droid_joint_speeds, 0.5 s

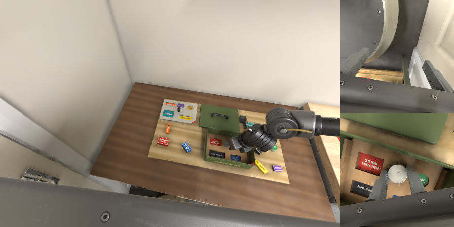R joints 71 44 -109 117 -48 -38 -56, 447 -237 857, 31 14 -94, 42 -91 0, 37. L joints -11 3 -12 22 0 -5 0, 71 275 425, 9 0 -100, 21 98 2, 110. Torso joints 834. Camera 121 9 1519, 57 7 -82, 12 -99 0

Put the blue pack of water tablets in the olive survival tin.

[0.02, 0.01, 0.00, 0.03, -0.03, 0.00, 0.03, 0.54, 0.00, 0.00, 0.00, -0.01, 0.00, 0.00, 0.00, 0.00, 0.000]
